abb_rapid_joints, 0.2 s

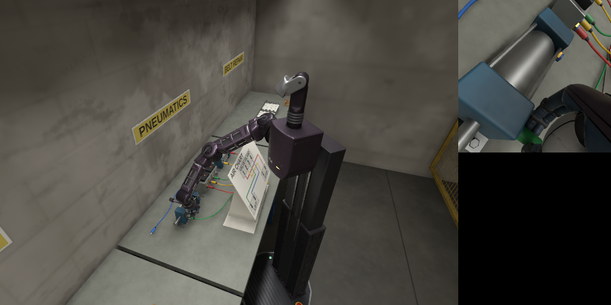R joints 61 23 -111 49 -94 69 -12, 483 -220 61, 18 23 -96, -69 -66 -29, 13, tips 9 29 104, 19 54 105, 6 55 106, -9 36 47, -18 35 43. Torso joints 933. Base. Camera 631 725 1132, -31 -77 -56, -93 38 0
MoveAbsJ [61.3,23.2,-110.8,48.5,-93.9,68.8,-12.3], vmax, fine, tool0;
g_MoveTo 12.6;
Set_thumb [8.9,29.1,103.9];
Set_index [19.2,53.8,105.1];
Set_middle [6.4,54.8,106.4];
Set_ring [-8.6,36.1,47.3];
Set_little [-18.1,34.7,43.0];
Set_torso [933.1];
Set_base [0.0,0.0,0.0];

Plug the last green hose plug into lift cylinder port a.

MoveAbsJ [61.1,23.0,-110.8,48.2,-93.6,68.8,-12.6], vmax, fine, tool0;
g_MoveTo 23.1;
Set_thumb [9.9,21.1,103.9];
Set_index [20.2,60.8,105.1];
Set_middle [6.4,60.8,105.4];
Set_ring [-8.6,36.1,48.3];
Set_little [-18.1,34.7,44.0];
Set_base [-0.1,0.0,0.0];
